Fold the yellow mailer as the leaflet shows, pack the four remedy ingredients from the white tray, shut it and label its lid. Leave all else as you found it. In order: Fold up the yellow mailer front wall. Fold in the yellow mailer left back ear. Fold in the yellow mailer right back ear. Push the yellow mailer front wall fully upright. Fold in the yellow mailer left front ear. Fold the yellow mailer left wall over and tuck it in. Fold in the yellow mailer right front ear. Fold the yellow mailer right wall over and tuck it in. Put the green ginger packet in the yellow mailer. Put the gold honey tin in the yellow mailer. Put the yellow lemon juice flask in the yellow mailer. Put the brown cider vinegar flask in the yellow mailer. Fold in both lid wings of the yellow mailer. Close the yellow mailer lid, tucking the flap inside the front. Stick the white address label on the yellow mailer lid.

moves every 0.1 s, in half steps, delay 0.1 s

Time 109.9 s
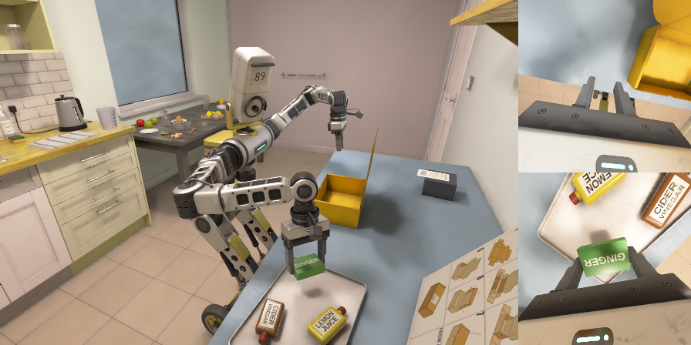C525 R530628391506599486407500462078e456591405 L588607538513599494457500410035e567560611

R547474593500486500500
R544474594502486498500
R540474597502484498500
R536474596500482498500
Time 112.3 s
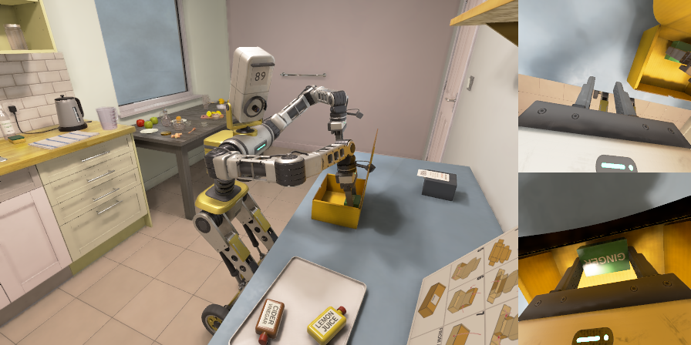C525 R587643477522597489457500410078e521587435 L588607538513599494457500410035e567560611

R498518498
R500506500500498500507
R500502500
R500502500500500500500
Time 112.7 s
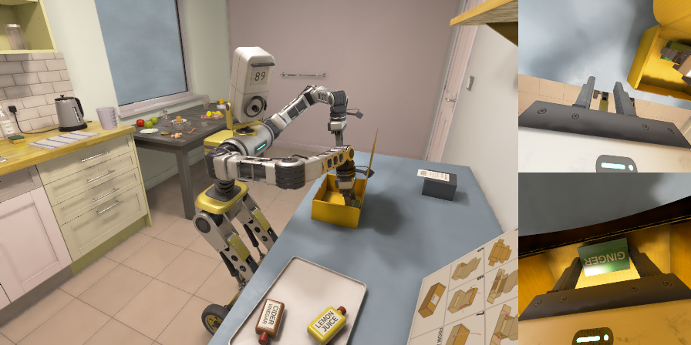C525 R587645477522597489458500409085e521588435 L588607538513599494457500410035e567560611

hold
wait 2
R500466498
R496432501
R477412509
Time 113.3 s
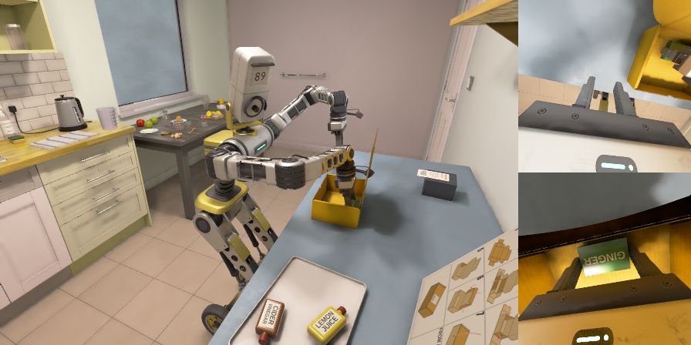C525 R587640477523597489458500409085e521585435 L588607538513599494457500410035e567560611

R455414508
R445428479500502500500
R443450442500504500500
R448474414500506500500
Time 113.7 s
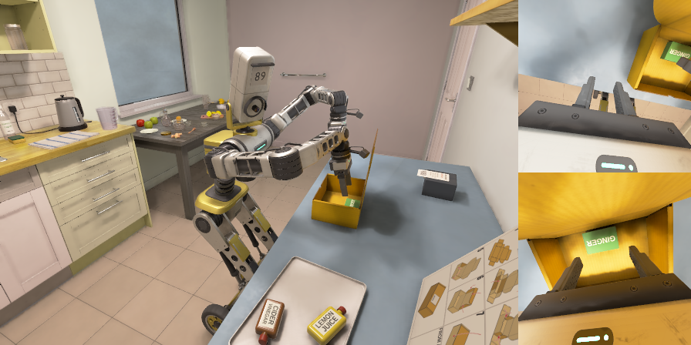C525 R577624475523597489457500410085e513578428 L588607538513599494457500410035e567560611

R453488401498506500500
R455496398498508500500
R458498396500508500500e423506450
R458500396500510500500
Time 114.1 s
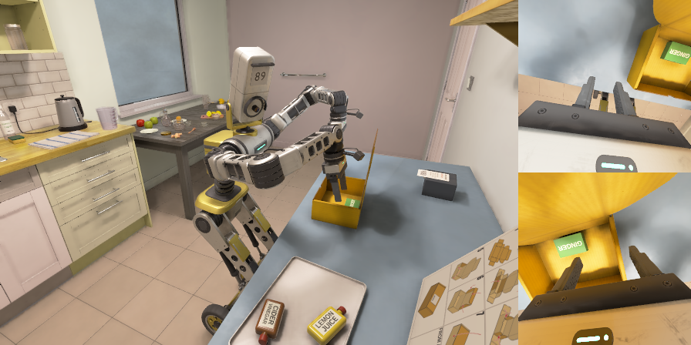C525 R566621452523596487452500412085e496579416 L588607538513599494457500410035e567560611

R458500396500512500497
R458502396498512500500
R458502396498512500497
R458504396498514500500
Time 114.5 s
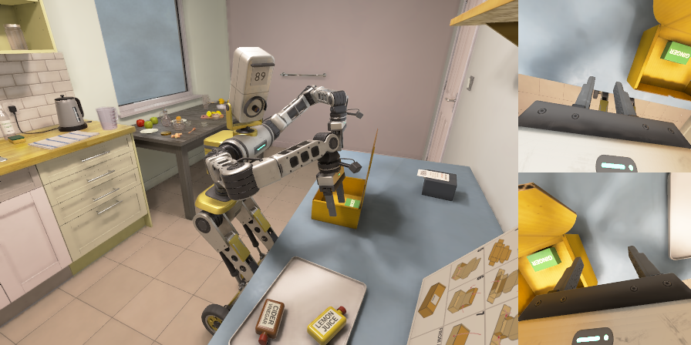C525 R558621432523596485445500416079e480583408 L588607538513599494457500410035e567560611

R460504397498516500497
R460506395498516500500
R460506395498516500500e446512492
R458506396500518500500e450508495
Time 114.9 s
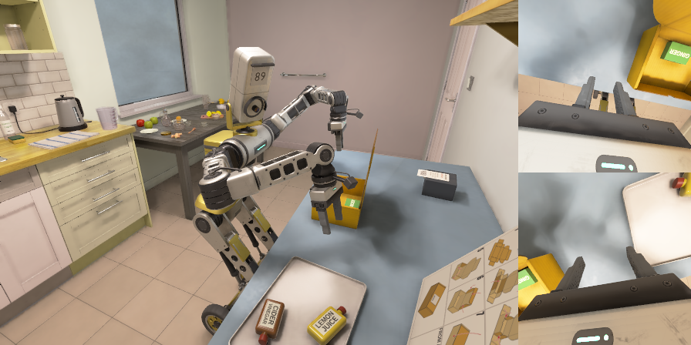C525 R549622410521596482436500423076e467587406 L588607538513599494457500410035e567560611

R460506397498520500500e460508497
R460508395498520500500e466510498
R460508395498520500500e471508500
R458506394498522500500
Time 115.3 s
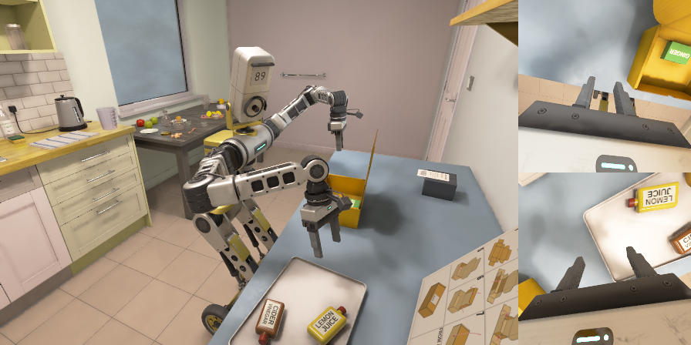C525 R540624387519596479426500433076e459588405 L588608538513599494457500410035e567560611

R460506397498522500500
R460508397498522498500
R458508396498524498500
R458508396498524500500
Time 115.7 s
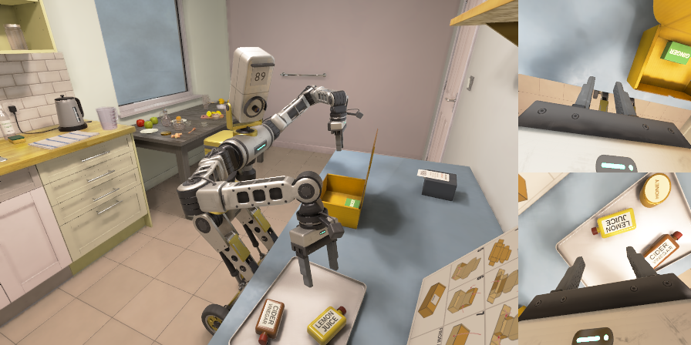C525 R530626362516596475415500448076e457590405 L588607538513599494457500410035e567560611

R460506397496524499500
R460506397496524499500
R460506403498524500500
R477504439498516500500
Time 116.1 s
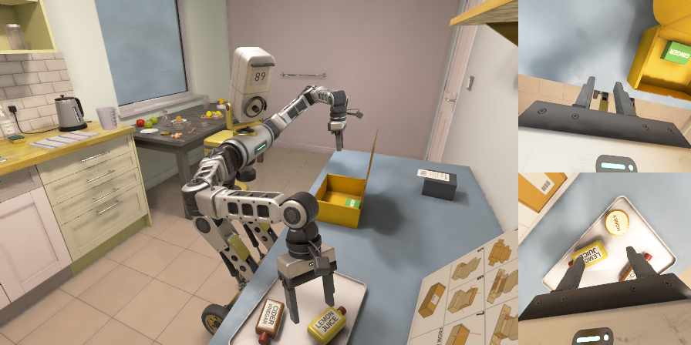C525 R521627343512595472408500462076e463589405 L588607538513599494457500410035e567560611

R493500478
hold
hold
hold
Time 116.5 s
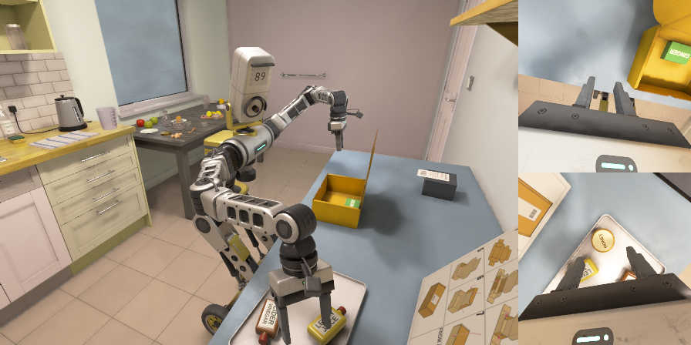C525 R519627338510595471406500466076e465589405 L588607538513599494457500410035e567560611

hold
R510536484500500500503
R515572469
R513578470
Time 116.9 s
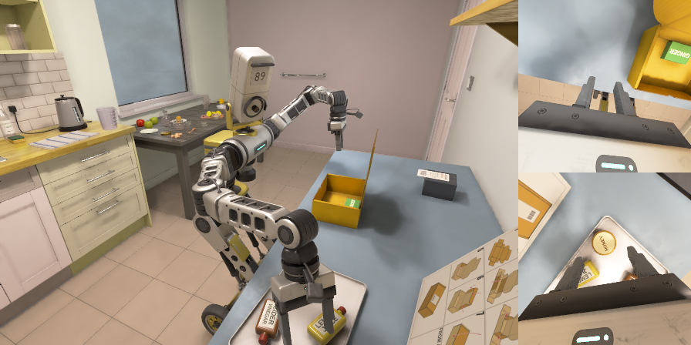C525 R521635335510595471406500466079e469591405 L588607538513599494457500410035e567560611

R509558479
R505538487
R504526493
R501514496
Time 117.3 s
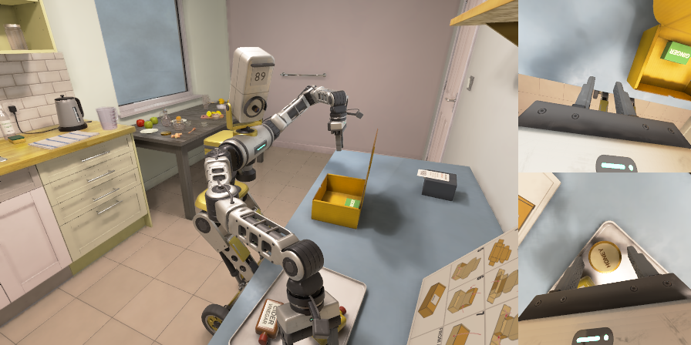C525 R522644331510595471406500466079e474595406 L588607538513599494457500410035e567560611

hold
hold
R500498500500500500497
hold
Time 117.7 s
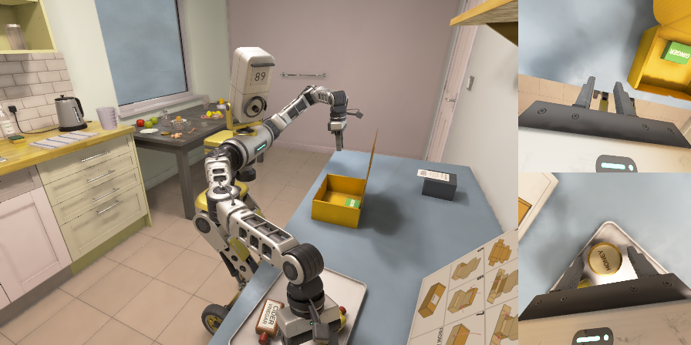C525 R522645331510595471406500466077e474595406 L588607538513599494457500410035e567560611

R500500500500500500497
hold
R500500500500500500497
hold
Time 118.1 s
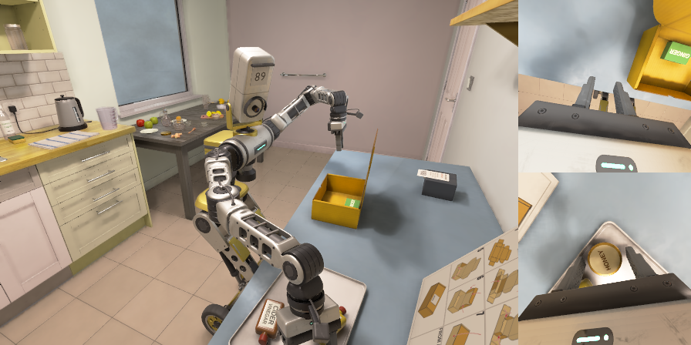C525 R522645331510595471406500466071e474595406 L588607538513599494457500410035e567560611

R500500500500500500497
hold
R500500500500500500497
hold
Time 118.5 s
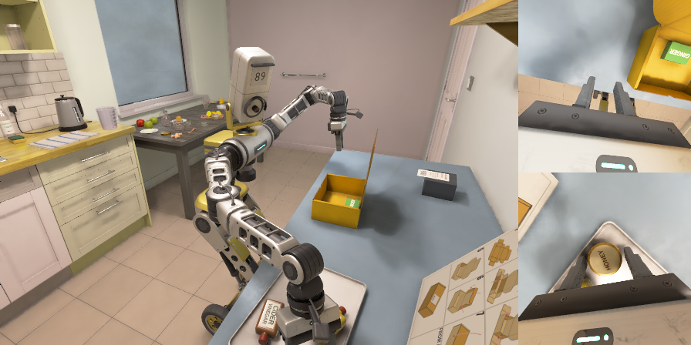C525 R522645331510595471406500466065e474595406 L588607538513599494457500410035e567560611

R500500500500500500497
hold
R500500500500500500497
hold
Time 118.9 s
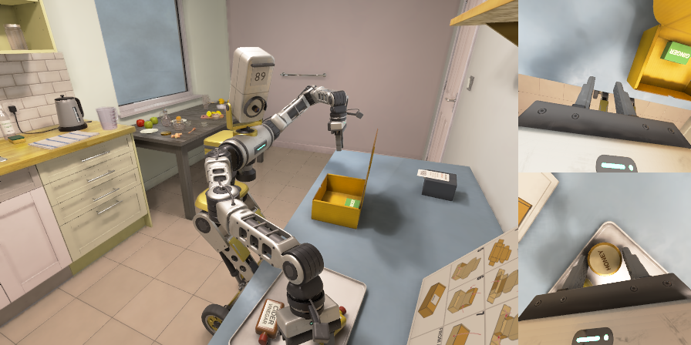C525 R522645331511595471406500466059e474595406 L588607538513599494457500410035e567560611

R500500500500500500497
hold
R500500500500500500497
hold
R500500500500500500497
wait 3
R500470500
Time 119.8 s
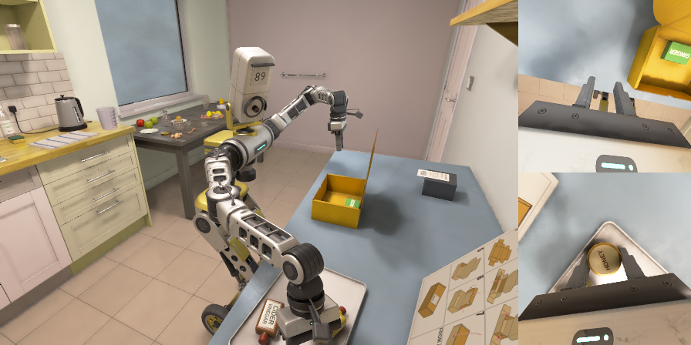C525 R522645331510595471406500466054e474595406 L588607538513599494457500410035e567560611

R501440504
R511424525500496500500
R520426548502492500500
R526442574502488502500e456478496
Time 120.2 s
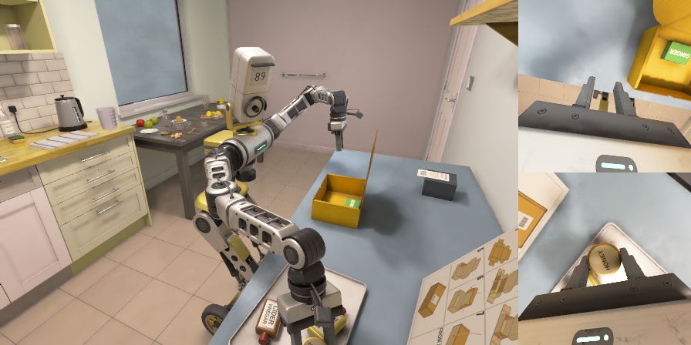C525 R524633335511595471407500464054e472590406 L588607538513599494457500410035e567560611

R534458594502484502500e453482498
R536468604504482501500
R536468606504482501500
R534468606504484501500
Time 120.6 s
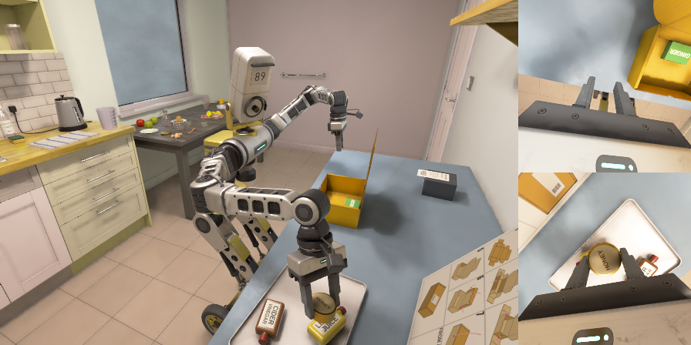C525 R531624354513596474411500454054e463587405 L588608538513599494457500410035e567560611

R532470606504484501500
R529472607504482501500
R531472609504482501500
R530474611504482501500
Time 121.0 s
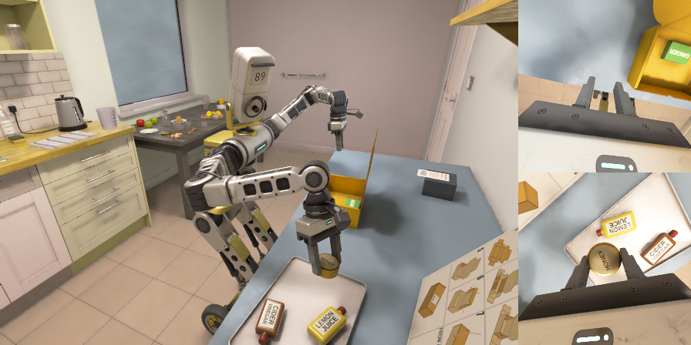C525 R538616380516596478419500442054e462586406 L588607538513599494457500410035e567560611

R528476611504482501500
R526478610504482499500
R526480610502482498500e523478505
R526484610502482500500
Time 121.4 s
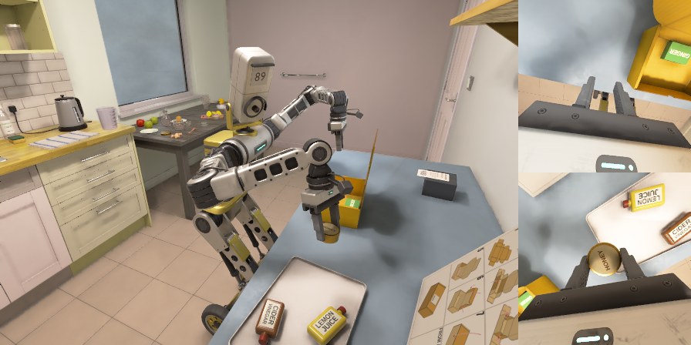C525 R543612400518596481426501433054e466583406 L588607538513599494457500410035e567560611

R526488612502482500500
R528492613502482498500
R528494611500484498500
R528498611500484498500
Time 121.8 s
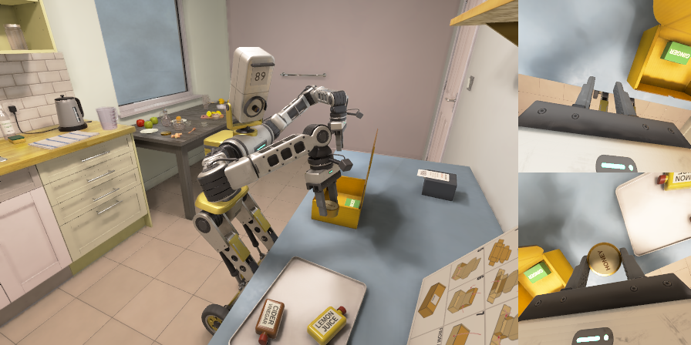C525 R549610424521596484435501424054e476579408 L588607538513599494457500410035e567560611

R531502609500484498500e559478521
R533506608500484498500e564476527
R536508606498486498500
R537514607498486498500
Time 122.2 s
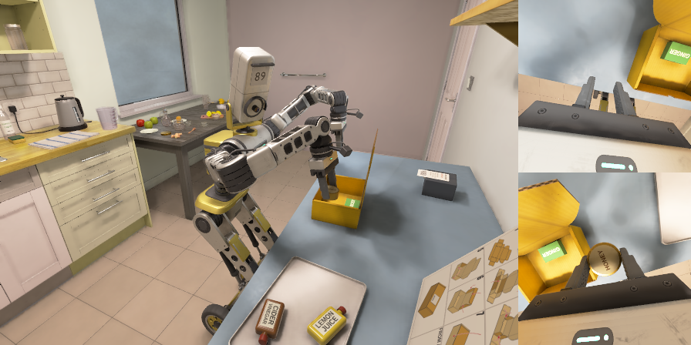C525 R556610447524596486444502417054e489575414 L588607538513599494457500410035e567560611

R540518605498486500500
R543522602498488498500
R545526600498490498500
R546536594498490498500e570498561
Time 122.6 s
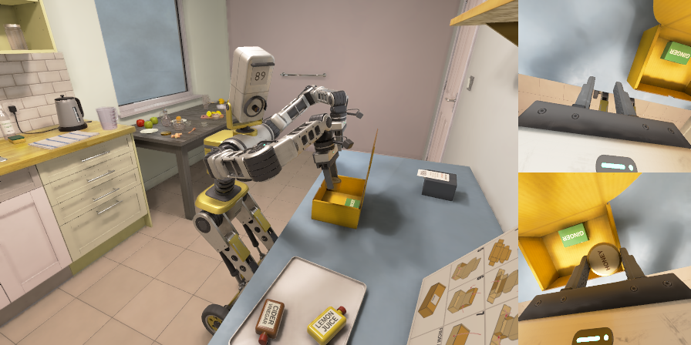C525 R565615470526596486452501412054e507573424 L588607538513599494457500410035e567560611

R543550583498490498500
R527574553498494498500
R513596523
R503598505500498500500
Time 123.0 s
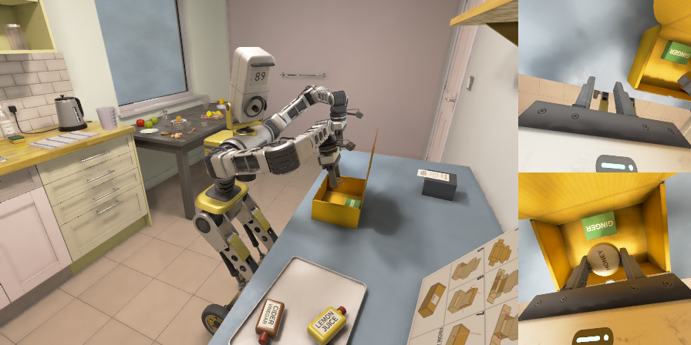C525 R573628484528595486457499410054e517578433 L588607538513599494457500410035e567560611

R500584500
R498560500
R498538500
R500518500
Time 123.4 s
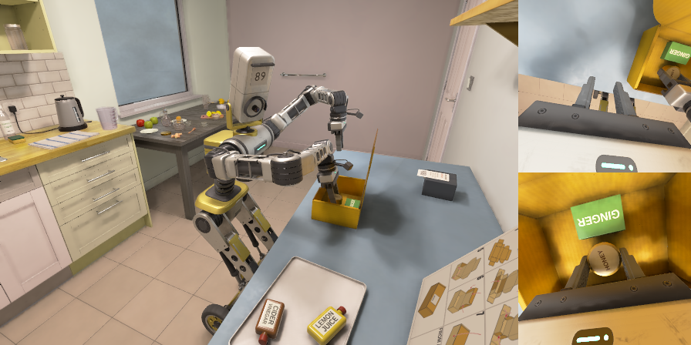C525 R573645485528595487458500409054e518585432 L588607538513599494457500410035e567560611

R500506498500500500507
R500500498
hold
hold
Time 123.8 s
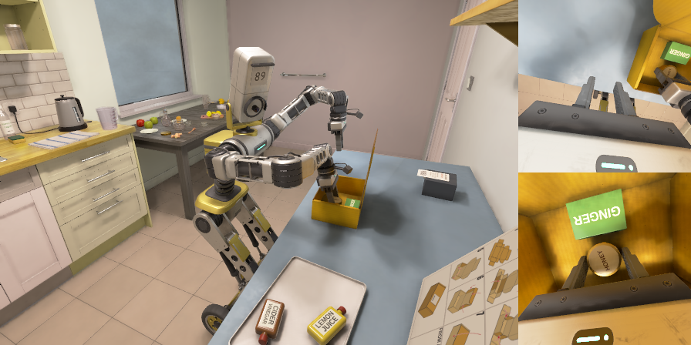C525 R573645485528595487458500409061e518585432 L588607538513599494457500410035e567560611

hold
hold
R500466500
R500430500
R499404496500502498500
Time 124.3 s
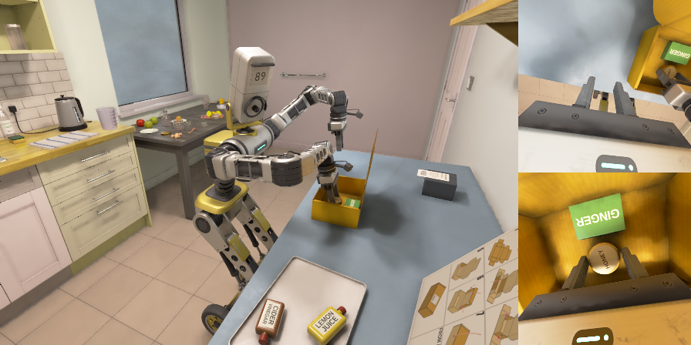C525 R573638485528595486458500409061e518582432 L588607538513599494457500410035e567560611

R493402484502506500500
R482426453504518501500
R472458422506530499500
R466482404508536500500
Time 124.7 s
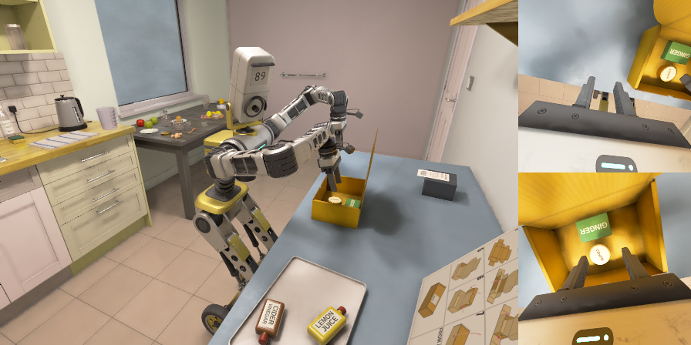C525 R569622475527595486447502415061e510576427 L588607538513599494457500410035e567560611

R465494402508538500500e432502446
R464500404506538499500
R464502406506538501500
R463506408506538501500
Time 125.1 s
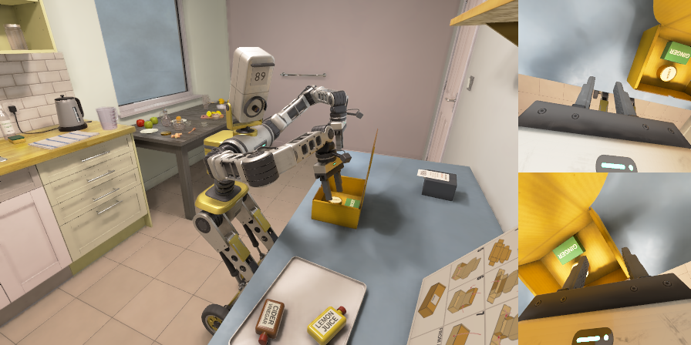C525 R562622455523596484425507434061e495577416 L588607538513599494457500410035e567560611

R465508408506538499511
R467508411506538499500
R467508411506538499500
R468508413506538499500
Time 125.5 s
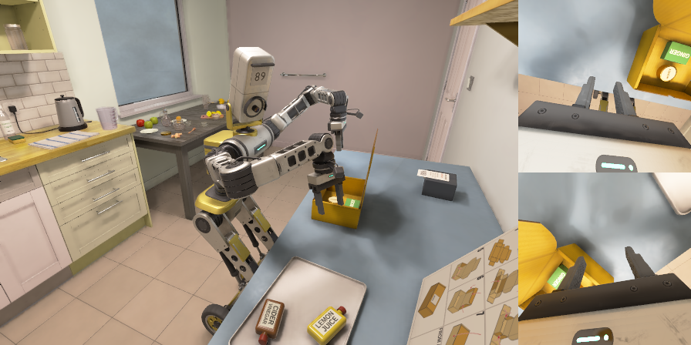C525 R554623435519597483410510458072e482581409 L588607538513599494457500410035e567560611

R468510413506538499500e444514483
R470510413506538499500e449508489
R472508416506538499500
R474508416506538499500
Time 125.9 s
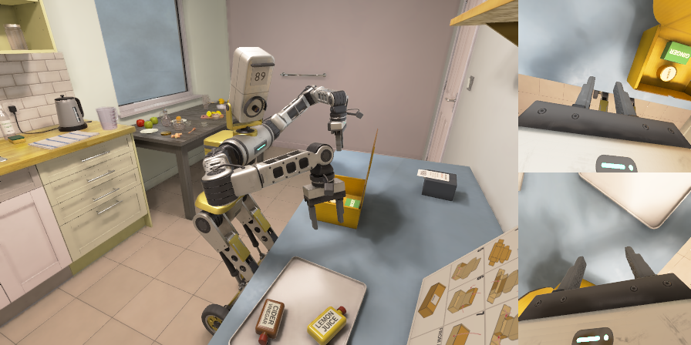C525 R547625417515598484402512485072e471584406 L588608538513599494457500410035e567561611

R474508416506538499500
R475508419507538497500
R475508419507538497500
R477506419506538499500
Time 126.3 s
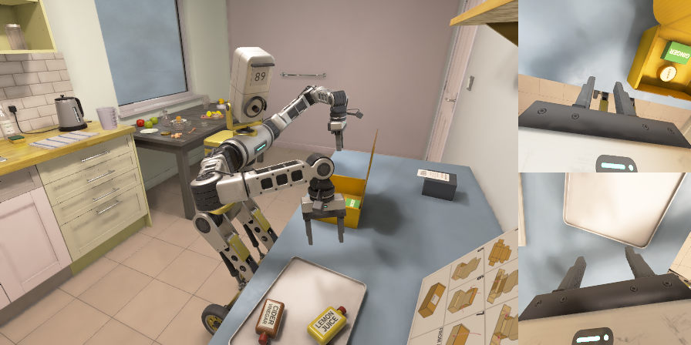C525 R542627399512598486402514514072e465587405 L588607538513599494457500410035e567560611

R479504419504538499500
R481504422504538499500
R481504422507538497500
R483502420507538497500
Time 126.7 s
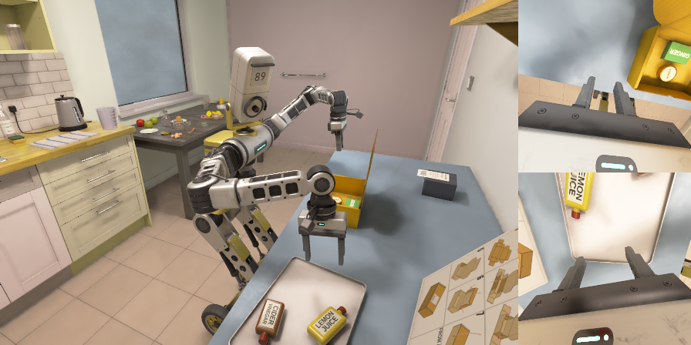C525 R537628382509599488410513542072e464588405 L588607538513599494457500410035e567560611

R485500421504538499500
R487498423504538499500e522488503
R487498423507538497500
R489496422507538497500
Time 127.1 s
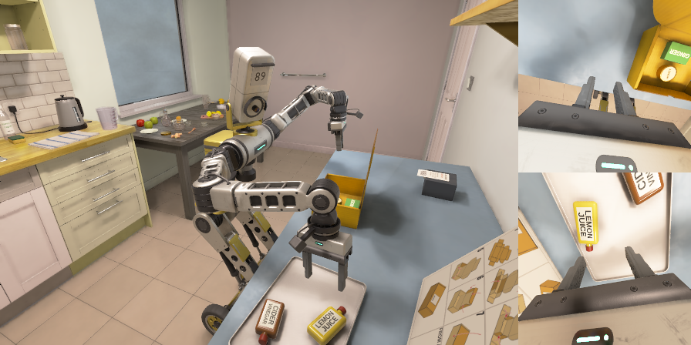C525 R533628363507599491428511569072e469587406 L588607538513599494457500410035e567560611

R490498428504534499500
R494498456502522498500
hold
R500500498
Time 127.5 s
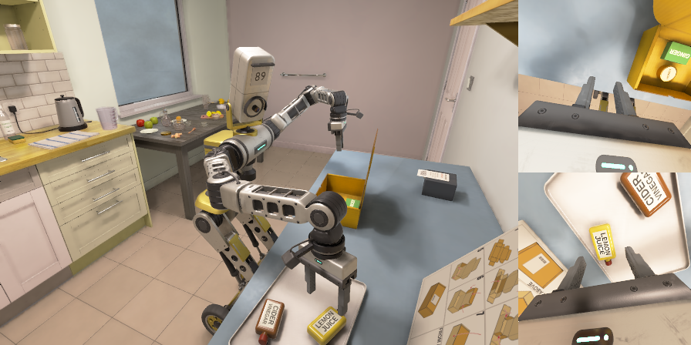C525 R532627355506599492438510578072e476586407 L588607538513599494457500410035e567560611

hold
hold
hold
R505536495
R510570492500498500500
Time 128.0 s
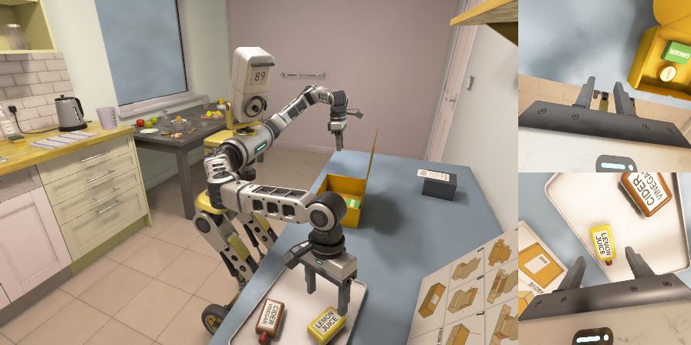C525 R533630355506599492438510578072e476587407 L588607538513599494457500410035e567560611

R510578492
R507558495
R503538497
R500526498
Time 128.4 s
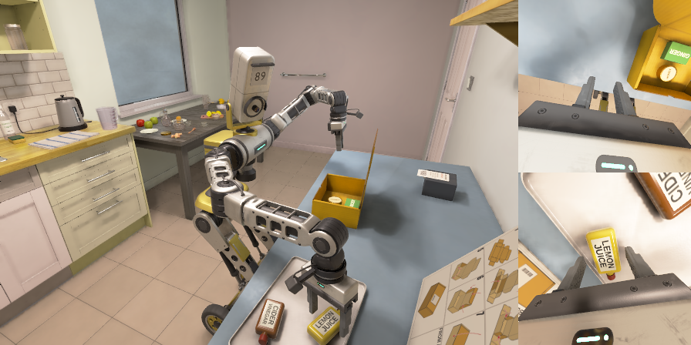C525 R534643354506599492437510577072e477592406 L588607538513599494457500410035e567560611

R500514500
hold
hold
R500500500500500500497
